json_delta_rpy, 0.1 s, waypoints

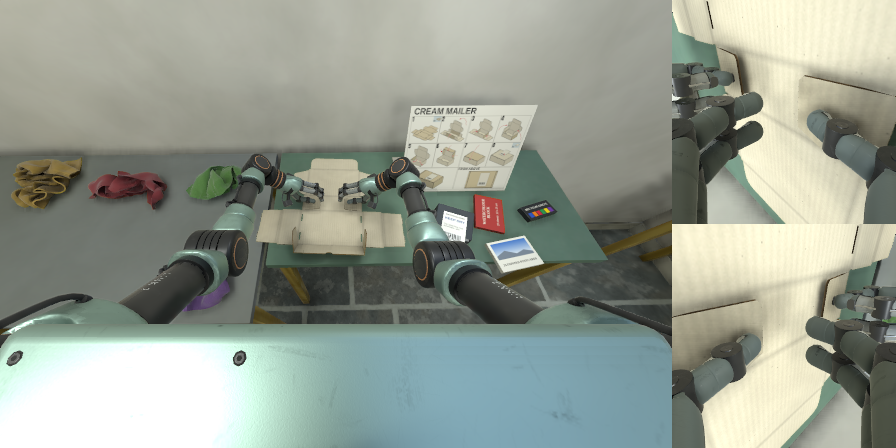R 611 -37 42, 9 71 -69, -6 70 71, 31, tips 0 -25 145, 12 23 146, -12 23 147. L 614 73 41, 5 -72 -69, 10 69 -71, 31, tips 0 25 145, 12 -23 147, -12 -23 146. Base. Head 0 60. Camera 120 0 711, 50 0 -87, 0 -100 0

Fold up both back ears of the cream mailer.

{"right": {"position": {"x": -1.1, "y": -0.3, "z": -2.3}, "rotation": {"roll": -0.2, "pitch": 0.0, "yaw": -0.1}, "grip": 0.28, "thumb": {"thumb_x": 0.0, "thumb_y": -4.6, "thumb_z": 2.0}, "index": {"index_x": 0.0, "index_y": -0.1, "index_z": 0.1}, "middle": {"middle_x": 0.0, "middle_y": 0.3, "middle_z": 0.2}}, "left": {"position": {"x": -0.4, "y": -0.9, "z": -1.8}, "rotation": {"roll": 0.7, "pitch": 0.0, "yaw": 0.0}, "grip": 0.25, "thumb": {"thumb_x": 0.0, "thumb_y": 0.5, "thumb_z": 1.0}, "index": {"index_x": 0.0, "index_y": -0.3, "index_z": -0.3}, "middle": {"middle_x": 0.0, "middle_y": -0.7, "middle_z": 0.0}}, "base": {"forward": -0.3, "left": -0.4, "turn_left": 0.0}, "head": {"pan": 0.0, "tilt": -0.1}}
